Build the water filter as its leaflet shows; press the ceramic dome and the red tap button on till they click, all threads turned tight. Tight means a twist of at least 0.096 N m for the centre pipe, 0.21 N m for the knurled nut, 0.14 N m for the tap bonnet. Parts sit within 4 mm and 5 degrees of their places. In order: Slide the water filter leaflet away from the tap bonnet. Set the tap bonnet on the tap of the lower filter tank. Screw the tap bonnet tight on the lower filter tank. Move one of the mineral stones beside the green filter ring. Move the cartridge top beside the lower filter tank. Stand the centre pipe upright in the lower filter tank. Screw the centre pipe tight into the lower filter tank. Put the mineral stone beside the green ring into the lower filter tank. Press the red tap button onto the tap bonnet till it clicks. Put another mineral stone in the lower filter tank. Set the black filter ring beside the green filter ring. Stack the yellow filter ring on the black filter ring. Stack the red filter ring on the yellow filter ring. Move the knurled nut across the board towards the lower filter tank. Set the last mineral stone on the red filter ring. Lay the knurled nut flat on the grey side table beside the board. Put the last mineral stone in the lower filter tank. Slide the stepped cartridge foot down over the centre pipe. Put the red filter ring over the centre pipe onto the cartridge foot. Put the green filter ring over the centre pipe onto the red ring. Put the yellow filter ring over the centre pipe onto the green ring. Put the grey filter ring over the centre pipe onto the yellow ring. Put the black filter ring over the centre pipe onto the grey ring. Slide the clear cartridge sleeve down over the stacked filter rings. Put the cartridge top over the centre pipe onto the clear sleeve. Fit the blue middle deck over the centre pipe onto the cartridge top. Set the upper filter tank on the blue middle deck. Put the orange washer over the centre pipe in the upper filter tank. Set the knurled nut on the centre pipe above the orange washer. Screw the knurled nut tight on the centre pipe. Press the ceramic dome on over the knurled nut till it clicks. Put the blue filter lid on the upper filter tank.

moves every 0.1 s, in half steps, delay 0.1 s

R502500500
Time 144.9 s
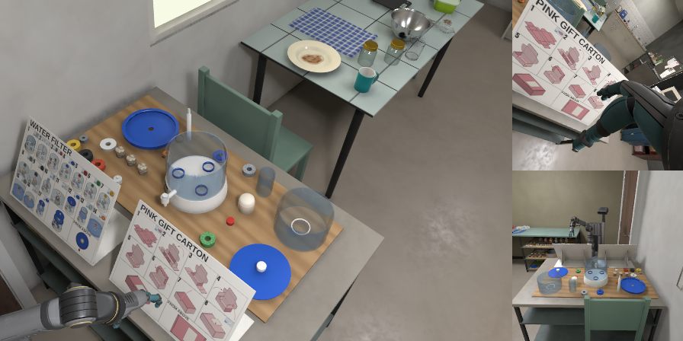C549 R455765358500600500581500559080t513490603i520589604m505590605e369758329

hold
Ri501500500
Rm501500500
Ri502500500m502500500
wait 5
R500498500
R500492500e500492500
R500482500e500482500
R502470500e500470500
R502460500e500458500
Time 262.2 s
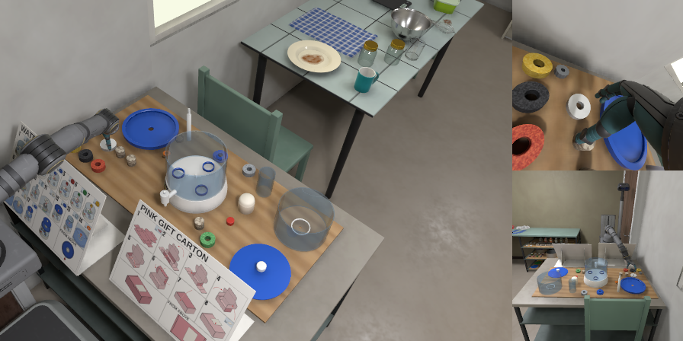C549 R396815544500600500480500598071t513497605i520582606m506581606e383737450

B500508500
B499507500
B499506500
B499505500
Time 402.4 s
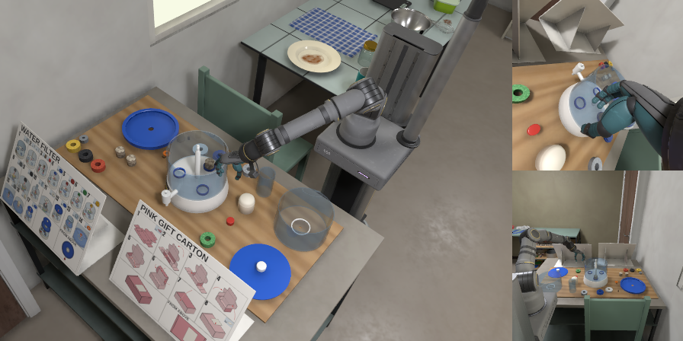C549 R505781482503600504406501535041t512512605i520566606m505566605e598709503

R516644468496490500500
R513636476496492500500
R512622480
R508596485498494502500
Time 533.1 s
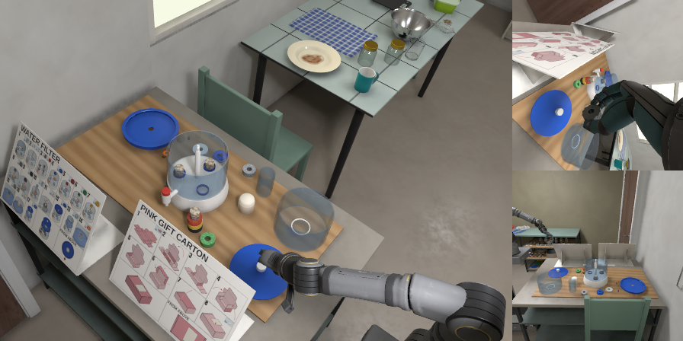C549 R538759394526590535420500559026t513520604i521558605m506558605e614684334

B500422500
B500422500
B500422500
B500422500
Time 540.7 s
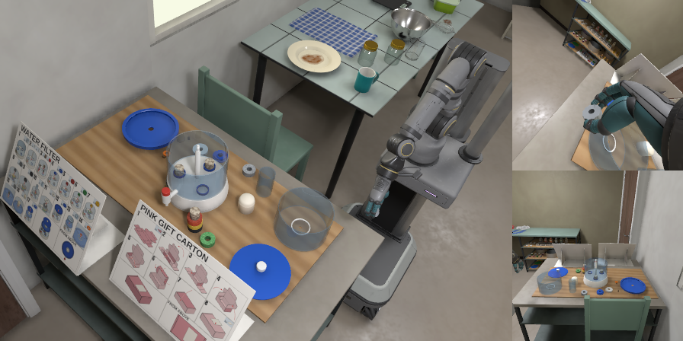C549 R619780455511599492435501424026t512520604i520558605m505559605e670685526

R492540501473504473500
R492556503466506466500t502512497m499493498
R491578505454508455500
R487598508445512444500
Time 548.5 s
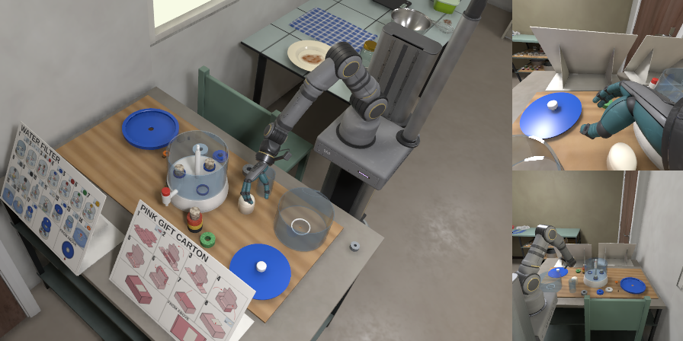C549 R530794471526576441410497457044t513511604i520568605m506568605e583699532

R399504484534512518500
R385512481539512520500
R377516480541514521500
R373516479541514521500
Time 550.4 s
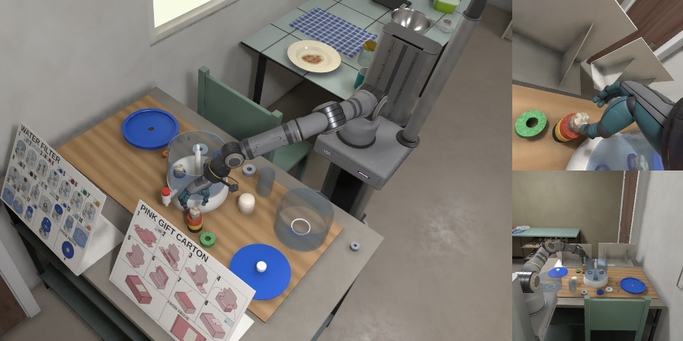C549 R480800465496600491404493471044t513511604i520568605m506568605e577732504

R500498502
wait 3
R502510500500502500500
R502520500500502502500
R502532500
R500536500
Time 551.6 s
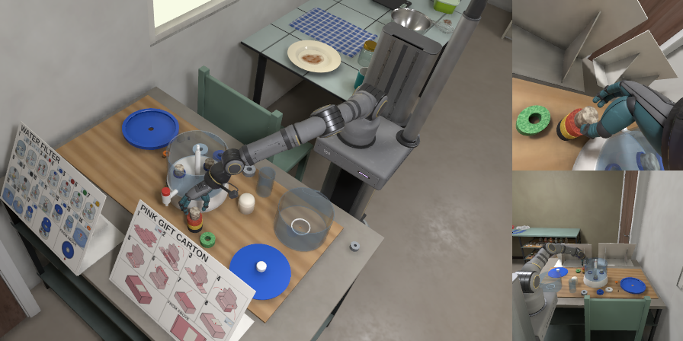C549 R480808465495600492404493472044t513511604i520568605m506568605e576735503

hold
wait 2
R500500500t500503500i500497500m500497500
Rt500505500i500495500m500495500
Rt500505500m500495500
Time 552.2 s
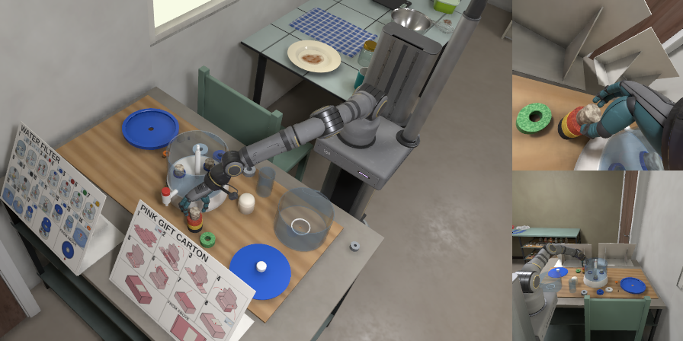C549 R480809465495600491404493472043t513511605i520567605m506568605e576736503

Rt500505500i500495500m500495500
Rt500504500i500495500m500495500
Rt500504500i500495500m500495500
Rt500504500i500495500m500495500
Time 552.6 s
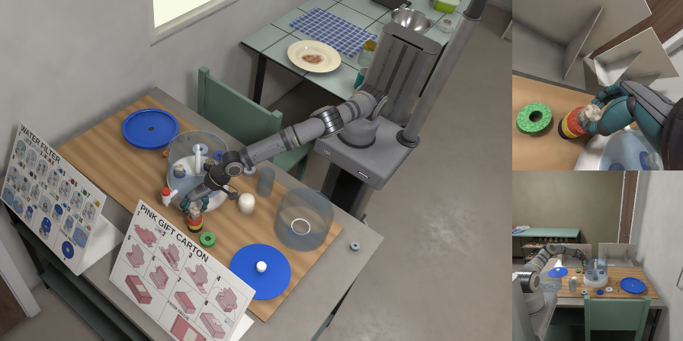C549 R480809465495600492404493472031t513517605i520561605m506561605e576736503

Rt500503500i500499500m500499500
Rt500509498i500497499m499497498
Rt501515496i499494498m499494497
Rt501517495i499493498m500493497
Ri499491498m500492498
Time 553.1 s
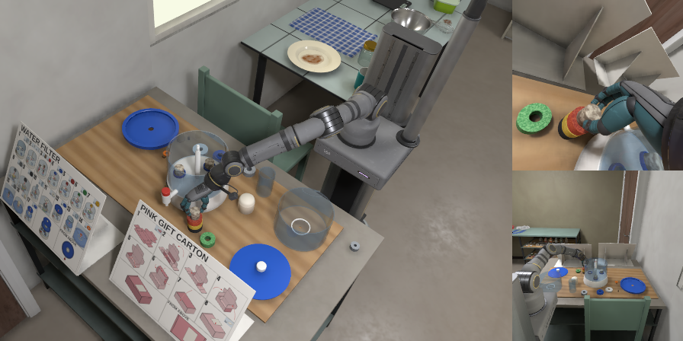C549 R480809465495600492404493472028t513518605i520559605m505559605e576736503

Rt501516496
hold
hold
R500478502
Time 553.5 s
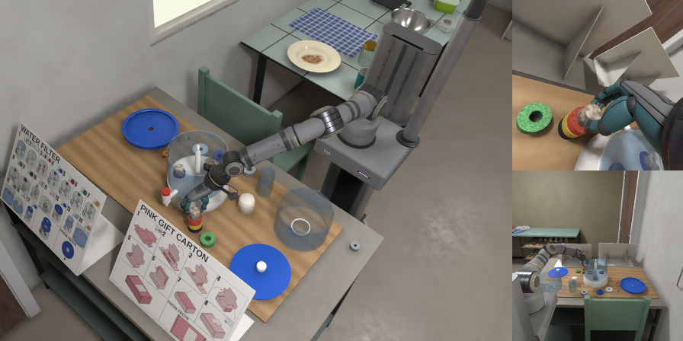C549 R480809465495600492404493472027t513519604i520559605m505559605e576736503

R500454504500498500500
R501422512500494500500
R503398522500490500500e516434512
R504376532500486500500e516422520
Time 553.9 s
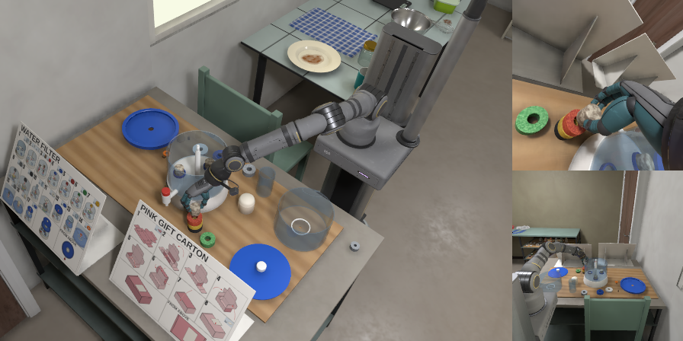C549 R480802466495599491405493471027t513519604i520559605m505559605e576733504

R506364538502484498500e518416532
R508360547502480498500e513414543
R509370561502474498500e509418555
R511404589502460498500e501422572
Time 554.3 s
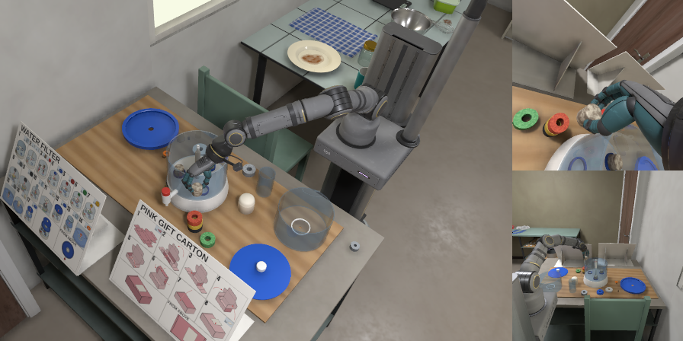C549 R481782472496600492408493462027t513519604i520559605m505559605e579720508

R515448611502450498500
R515508609502450498500
R513562591502458500500
R509606555502472500500
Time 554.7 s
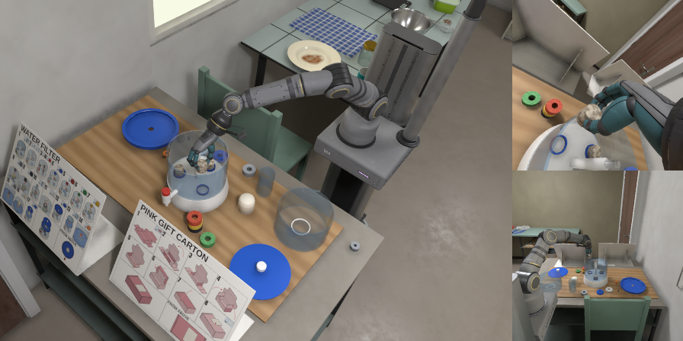C549 R484775487499600492419495441027t513519604i520559605m505559605e578709520

R506628530
R503630512500494500500
R502620504
R500596502
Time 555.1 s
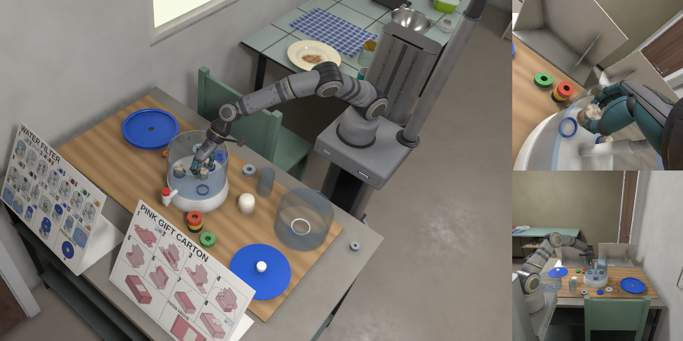C549 R485791492500600493425495434027t513519604i520559605m505559605e572712525

R500572500
R500542500
R500522500
hold
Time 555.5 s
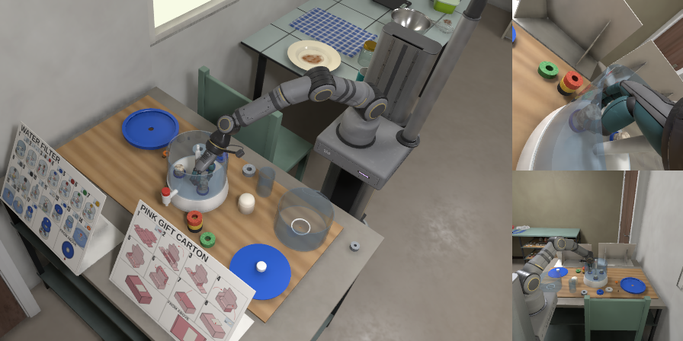C549 R485805493500600493425495434027t513519604i520559605m505559605e568718526

hold
hold
hold
R500504500499500494500
R500510500501500490500
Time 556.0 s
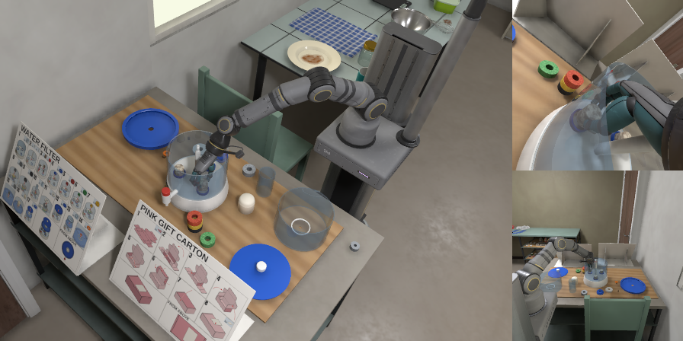C549 R485806493500600492425495434027t513519604i520559605m505559605e568719526

R500514500
R498516500
R500516500
R500514500
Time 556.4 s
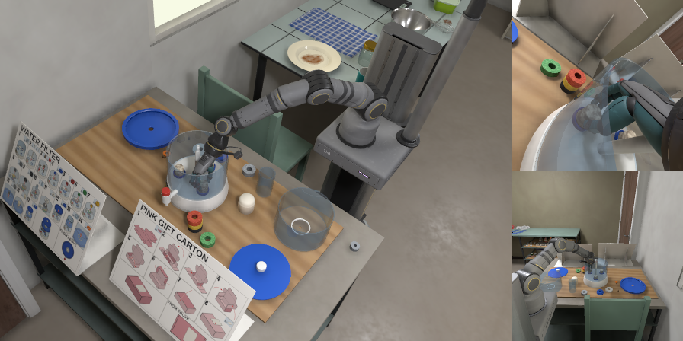C549 R485808493504600493425498434027t513519604i520559605m505559605e567721525

R500510500
hold
hold
hold
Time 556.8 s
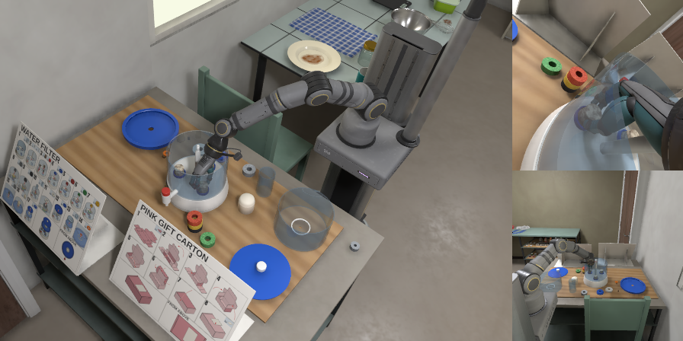C549 R485809493504600493425498434027t513519604i520559605m505559605e566722525

hold
hold
R500502498
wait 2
Rt502516496i498491498m500492497
hold
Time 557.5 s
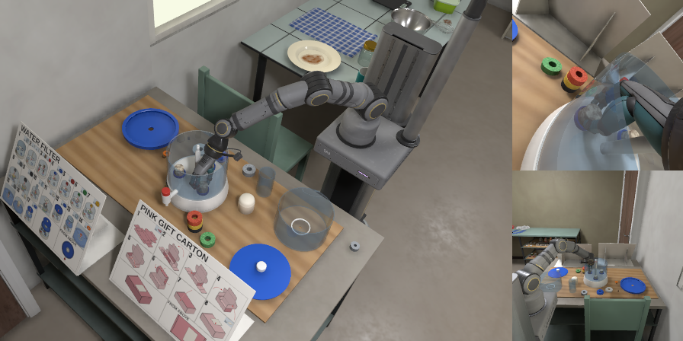C549 R485809492504600493425498434027t513519604i520558605m505559605e566722525

hold
Rt501508498i500496499m500496499
R500502500500502500500t499500500i501500500m500500501
Rt499499500i500501500m500501500
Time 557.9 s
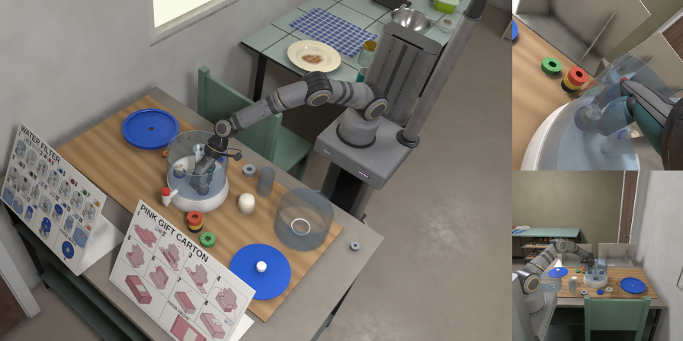C549 R485809492504600493425498434027t513519604i519558605m505558605e566722525

R500498500t500499500i500502500m500502500
R500478500t500499500i500503500m500503500
R500454500500498500500t500498500i500503500m500503500
R500420500t500496500i500505500m500505500
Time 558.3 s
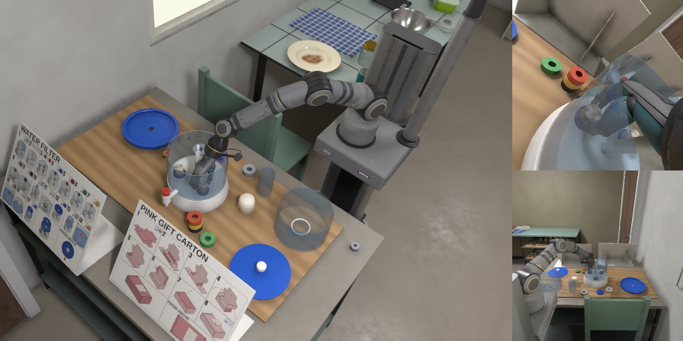C549 R485809492504600493424498435032t513516604i520561605m505561605e566722525

R500392500t500497500e531454492
R500368500
R501356506
R506362534500506496500
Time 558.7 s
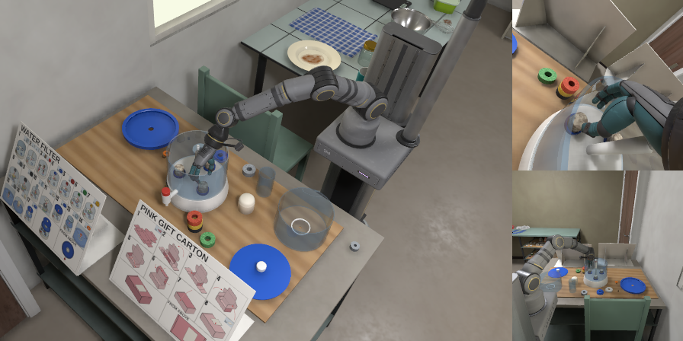C549 R485795492504600493425498434039t513513604i520565605m505565605e571715524

R512378567497512492500
R520404602496518486500
R525428626494522485500
R527464640494524485500
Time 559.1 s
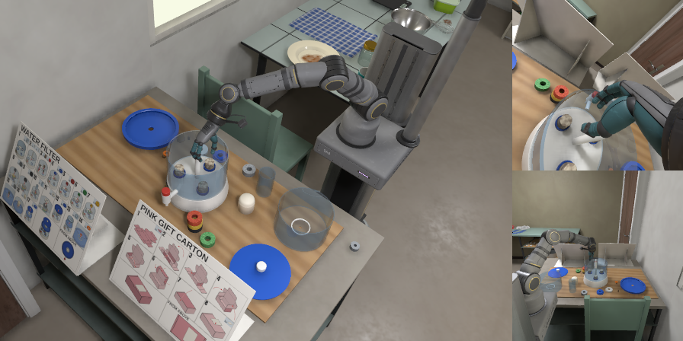C549 R486777498506599492423499437040t513513604i520565605m505565605e576706527

R527496646494524485500
R528524648492524483500
R528540648492524483500e489498542
R524558636492522485500
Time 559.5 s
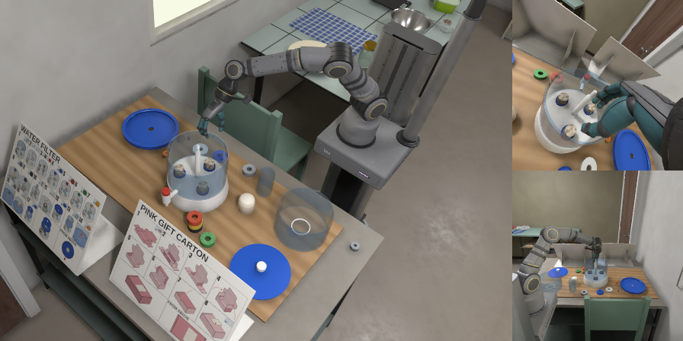C549 R491772522513598486415504448040t513513604i520565605m505565605e579701535

R522578620492520487500
R516606587
R511630555497510494500
R508646531
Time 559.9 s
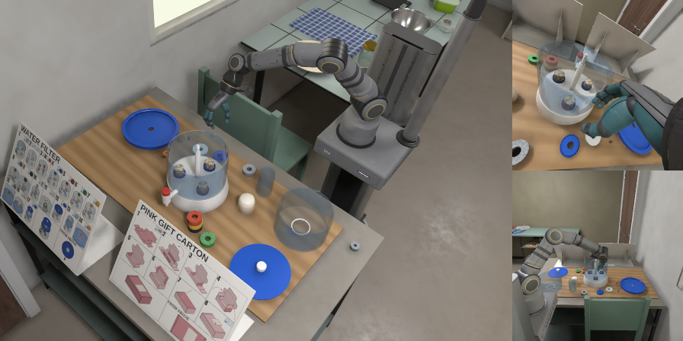C549 R495783541519596480410509457040t513513604i520565605m505565605e575703541

R505652522500504498500
R504642518
R504624516500504498500
R503598512e465556510
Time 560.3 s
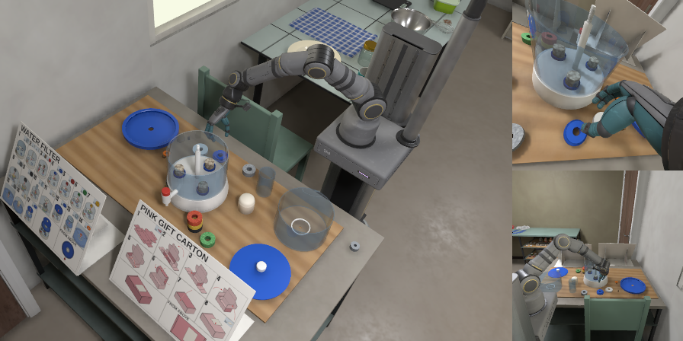C549 R496805546520596479409510459040t513513604i520565605m505565605e567712544

R503572508
R500544504
R500522502
hold
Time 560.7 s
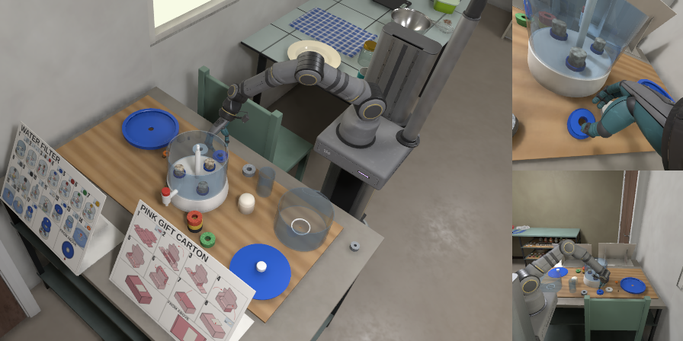C549 R496819548520596479409511461040t513513604i520565605m505565605e562720546

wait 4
R500498498
hold
hold
R500498498t500499500i500502500
Rt500494501i498507501m499492497
Rt500486501i496515501m499478483
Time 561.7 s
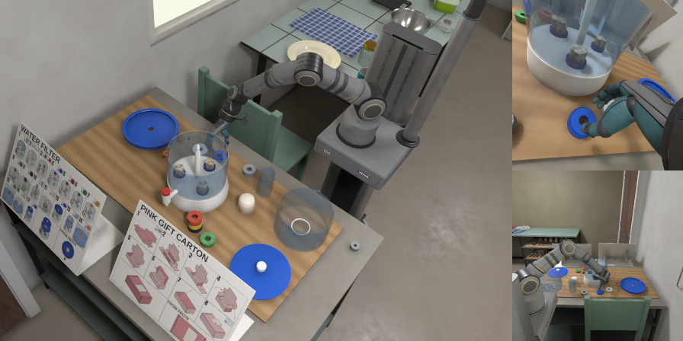C549 R496820547520596479409510461040t513513604i520566605m505565605e562720546

Rt500480499i495519499m500473467
Rt500483498i494516498m500482464
Rt500489498i496509498m501493476
hold
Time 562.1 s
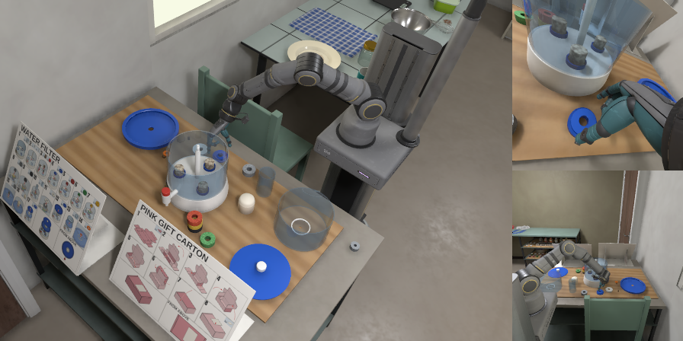C549 R496820547520596479409510461055t513494604i515586605m505538574e562720546

Rm500499496
hold
R500506500t500504501i500493501
R500516500
